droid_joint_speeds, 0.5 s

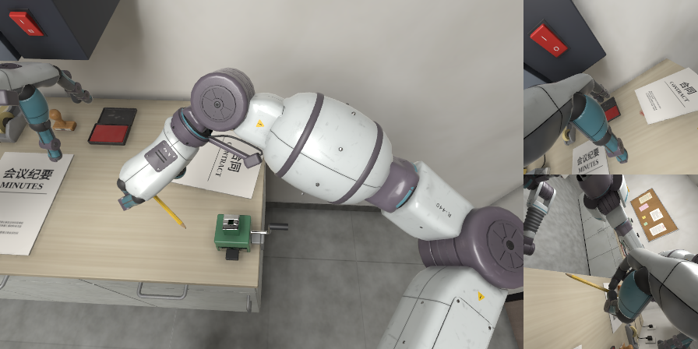R joints 125 40 -70 112 -46 65 101, 578 58 222, 17 49 -86, -77 61 20, 0, tips 24 44 133, 28 66 136, 9 55 79. L joints 132 56 -65 118 -105 97 -123, 692 222 273, 0 0 -100, -100 0 0, 119, tips 22 14 152, 30 -130 154, 6 -130 154. Torso joints 294. Camera 335 -181 711, 50 4 -86, 5 -100 -1

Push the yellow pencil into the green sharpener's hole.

[-0.34, 0.26, 0.41, 0.06, 0.36, 0.07, -0.73, 1.00, 0.000, 0.000, 0.000, 0.000, 0.000, 0.000, 0.000, 0.000, 0.000, 0.00, 0.00, 0.00, 0.00, 0.00, 0.00, 0.00, 0.00, 0.000, 0.000, 0.000, 0.000, 0.000, 0.000, 0.000, 0.000, 0.000, 0.000]
